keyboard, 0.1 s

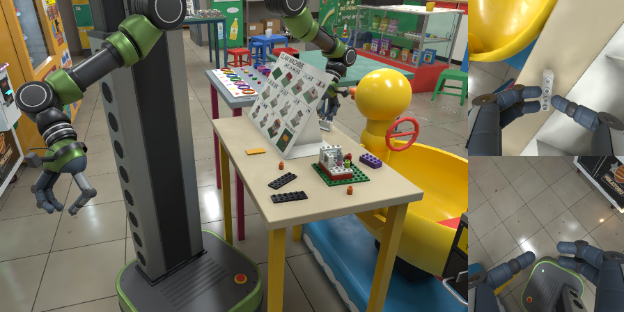R -366 422 576, -9 91 -41, -95 4 30, 30, tips 0 -24 130, 12 23 131, -12 23 131. L 334 495 1239, 0 100 0, -76 0 -65, 12, tips 0 15 129, 12 -14 131, -12 -14 130. Base. Camera 542, -2 46 89, 100 3 0

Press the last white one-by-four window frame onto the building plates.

-
